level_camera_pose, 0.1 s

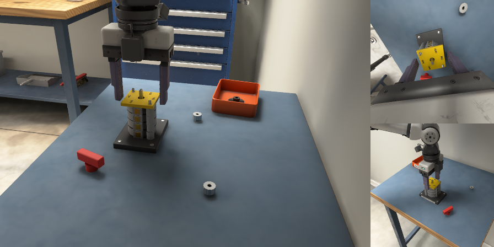R -73 234 514, 0 100 0, 99 0 -15, 72. Camera 322, 2 49 87, 100 -3 0
R482559379500600500599500485072

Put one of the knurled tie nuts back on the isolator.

R483554379500600500599500485034
